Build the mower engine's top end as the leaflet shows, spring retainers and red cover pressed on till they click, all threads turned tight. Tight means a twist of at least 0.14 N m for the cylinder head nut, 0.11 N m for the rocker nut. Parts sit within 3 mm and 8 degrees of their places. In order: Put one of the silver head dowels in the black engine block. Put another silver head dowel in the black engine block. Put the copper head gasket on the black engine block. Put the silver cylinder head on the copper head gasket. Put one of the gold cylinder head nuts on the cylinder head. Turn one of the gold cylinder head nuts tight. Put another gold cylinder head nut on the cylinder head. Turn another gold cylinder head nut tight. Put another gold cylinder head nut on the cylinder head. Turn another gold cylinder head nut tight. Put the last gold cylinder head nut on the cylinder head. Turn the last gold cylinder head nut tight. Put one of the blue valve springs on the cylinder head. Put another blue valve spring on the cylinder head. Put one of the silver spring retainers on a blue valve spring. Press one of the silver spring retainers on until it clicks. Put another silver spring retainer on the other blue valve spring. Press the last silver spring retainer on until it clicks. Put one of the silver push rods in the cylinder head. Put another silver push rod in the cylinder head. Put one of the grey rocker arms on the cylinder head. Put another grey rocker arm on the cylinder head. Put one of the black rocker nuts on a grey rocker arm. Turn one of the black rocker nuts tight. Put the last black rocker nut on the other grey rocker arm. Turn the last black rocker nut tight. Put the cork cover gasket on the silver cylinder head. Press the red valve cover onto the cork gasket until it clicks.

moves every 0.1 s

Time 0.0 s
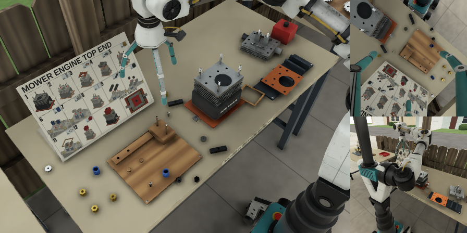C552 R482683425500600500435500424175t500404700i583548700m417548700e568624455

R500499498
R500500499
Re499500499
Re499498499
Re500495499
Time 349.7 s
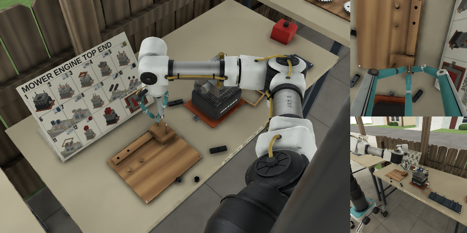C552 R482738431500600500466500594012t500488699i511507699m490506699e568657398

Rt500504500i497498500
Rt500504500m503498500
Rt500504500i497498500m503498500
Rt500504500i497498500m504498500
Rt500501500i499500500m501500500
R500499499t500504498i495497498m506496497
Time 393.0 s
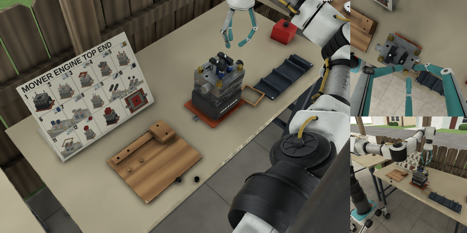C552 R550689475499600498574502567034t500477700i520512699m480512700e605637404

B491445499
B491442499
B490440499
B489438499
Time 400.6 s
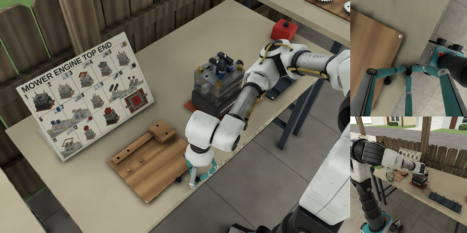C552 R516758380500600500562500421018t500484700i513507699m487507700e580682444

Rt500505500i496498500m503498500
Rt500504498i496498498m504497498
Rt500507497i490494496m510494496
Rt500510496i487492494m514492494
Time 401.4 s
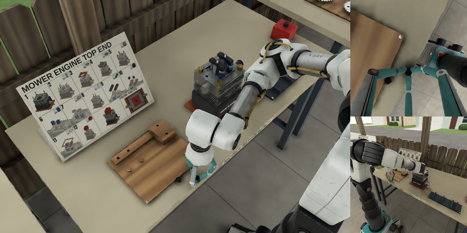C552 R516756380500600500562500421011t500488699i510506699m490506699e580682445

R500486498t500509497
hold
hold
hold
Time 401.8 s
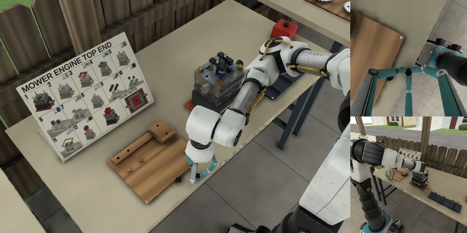C552 R516752380500600500562500421011t500488699i510506699m490506699e579680445

hold
R504490510500496500500
R508479523500493500500
R512466539500489500500
R515458550500486500500
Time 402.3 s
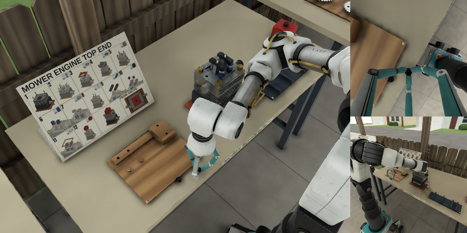C552 R517748385500600500566500425011t500488699i510506699m490506699e583676449

R517453556500484500500
R519450558500483500500
R519449559500482500500
R519448559500482499500
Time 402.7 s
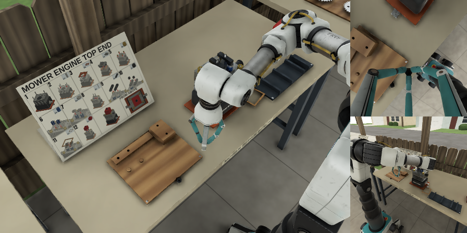C552 R523733404499600500578500438011t500488699i510506699m490506699e596663459

R519449559500483499500
R519449559500483499500
R519449559500483500500
R518448559500483500500
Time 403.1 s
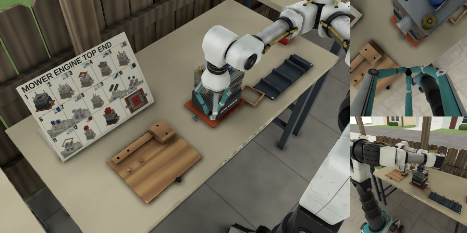C552 R529718423500600499589500453011t500488699i510506699m490506699e610650464

R518448560501483500500
R518449560501482499500
R519451560501482499500
R520454562500482499500
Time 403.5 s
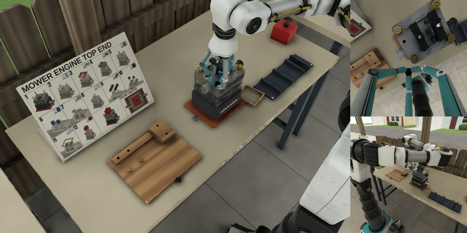C552 R534703442500600500596500471011t500488699i510506699m490506699e621641465

R521462565500481500500e531481497
R521472566500481500500
R519487557500483500500
R515499543501487500500
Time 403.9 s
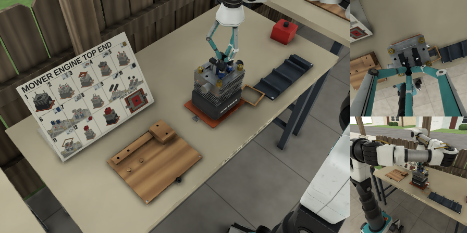C552 R540693462500600499600500490011t500488699i510506699m490506699e630637464

R509504526501492500500
hold
hold
hold
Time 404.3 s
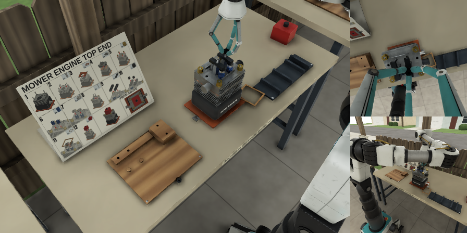C552 R542694469500600500600500497011t500488699i510506699m490506699e632637464

R500499499
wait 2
R500500498
R500502498
R500504498
R500505498
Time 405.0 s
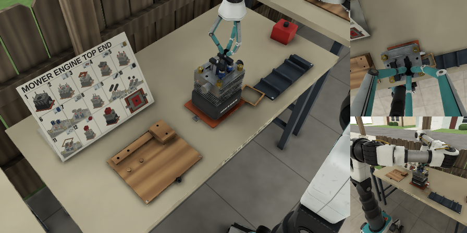C552 R542695469500600500600500497011t500488699i510506699m490506699e632637464

hold
R500502499
Rt500508497i487494495m514494495
hold
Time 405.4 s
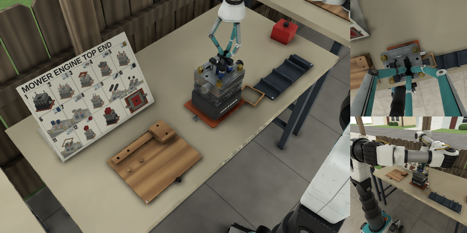C552 R542696469500600500600500497011t500488699i510506699m490507699e632638464

hold
R500502498
R500505498500503500500
R500505498500519500500
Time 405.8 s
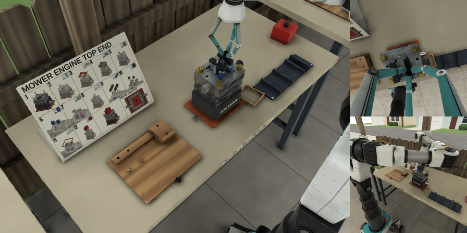C552 R542697469500600500600500497011t500488699i510507699m490507699e633638464

R500503498500538500500
R500500498501553500500
R500499498501562500500
R500499498501568500500e502499500
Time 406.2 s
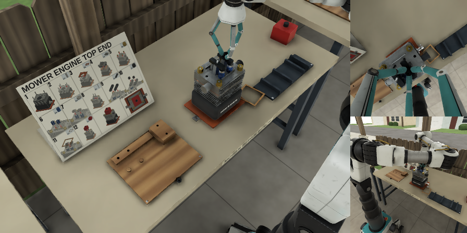C552 R542698469500600500588500452011t500488698i511506699m490507699e633639464

R500499499500573500500
R500499499500576500500
R500499499500578500500
R500499498500579500500m512492495
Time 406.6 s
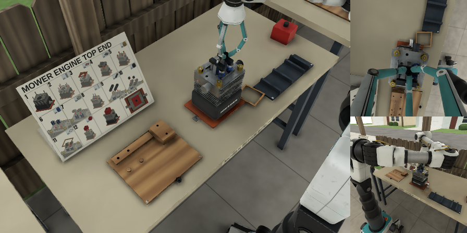C552 R542698469500600500528500404011t500488698i511506699m491508699e633639464

R500499498500579500500e504500499
R500499498500579500500
R500499498500579500500
R500499498500579500500
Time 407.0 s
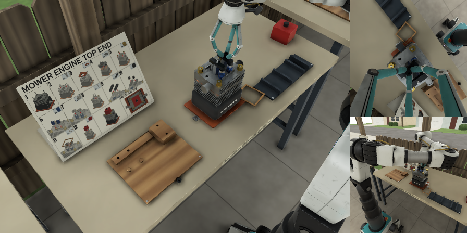C552 R542698469500600500447500415011t500488699i511506699m490507699e633639463

R500499498500579500500i486495495e502498500
R500499498500579500500
R500498498500579500500
R500498498500579500500
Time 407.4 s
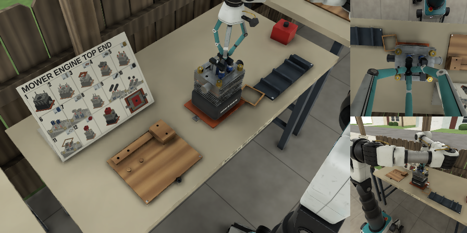C552 R542698469500600500401500483011t500488699i510506699m490507699e633638464

R500498498500579500500
R500498498500579500500
R500498498500579500500e503500499
R500498498500579500500
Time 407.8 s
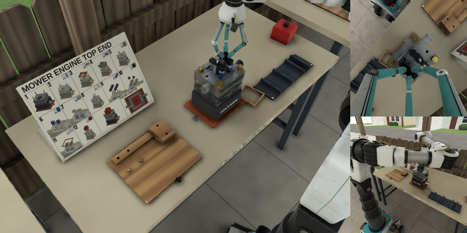C552 R542698469500600500422500562011t500488699i510506699m490507699e633639464

R500498498500579500500
R500498498500579500500
R500498499500579500500e501498500
R500498499500579500500
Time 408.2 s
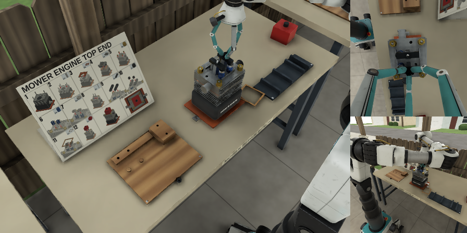C552 R542698469500600500495500600011t500488699i510506699m490507699e633639463

R500498499501579500500
R500498498501579500500
R500498498501575500500t500506498i489496496m510494496
R500498499500556500500t500502500i496499499m503498499
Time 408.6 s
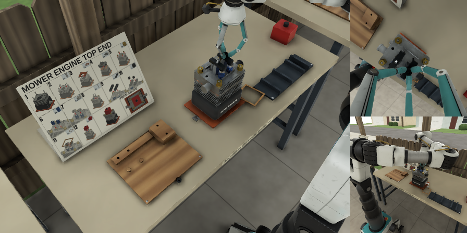C552 R542698469500600500571500571011t500488699i510506699m490507699e633639463

R500498499500533500500t500499500i501500500m499500500
Rt500499500i501501500m499501500
Rt500498500i502501500m499501500
Rt500498500i502502500m498501500
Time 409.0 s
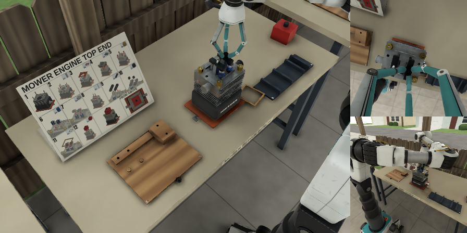C552 R542698469500600500588500548016t500486699i512507699m488508699e633639463

Rt500494500i505503500m495503500
Ri505503500m494503500
Rt500496500
Rt500498500
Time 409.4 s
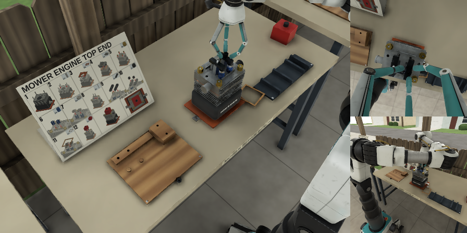C552 R542698469500600500588500548028t500480699i517510699m483511699e633639463

Rm499500500
hold
Ri501500500
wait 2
R500499498500477500500
R500498498500455500500e502496500
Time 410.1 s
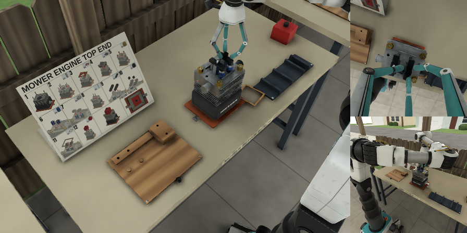C552 R542698469500600500583500556030t500479699i519510699m482511699e633639463

R500498498500435500500
R500498498500428500500
R500499498500425500500
R500499498500424500500
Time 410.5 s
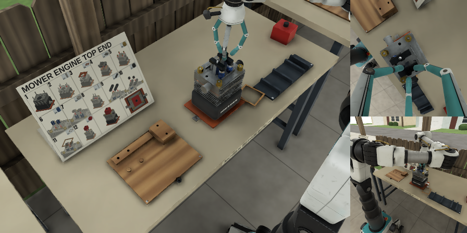C552 R542698469500600500522500598030t500479699i519510699m482511699e633639464

R500499499500423500500
R500499498500423500500e503500499
R500499498500423500500
R500498498500423500500
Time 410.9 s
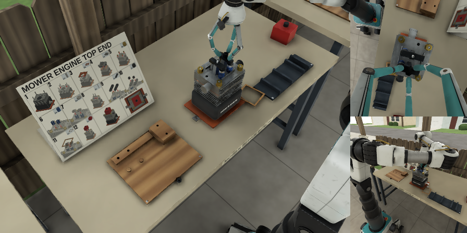C552 R542698469500600500443500582030t500479699i519510699m482511699e633639463

R500499499500423500500
R500499499500423500500e501498500
R500499499500423500500
R500498498500423500500
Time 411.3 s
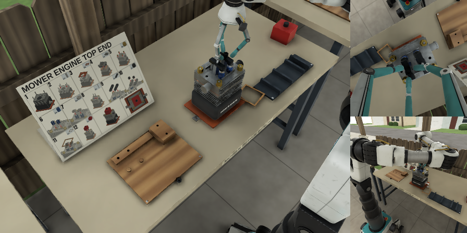C552 R542698469500600500401500514030t500479699i519510699m482511699e633639463

R500498498500423500500
R500498498501423500500
R500499498501423500500
R500499498501423500500e501497500
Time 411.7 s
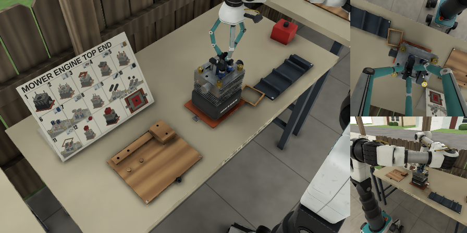C552 R542698469500600500422500437030t500479699i519510699m482511699e633639463

R500499499500423500500
R500498499500423500500
R500498499500423500500
R500498498500423500500
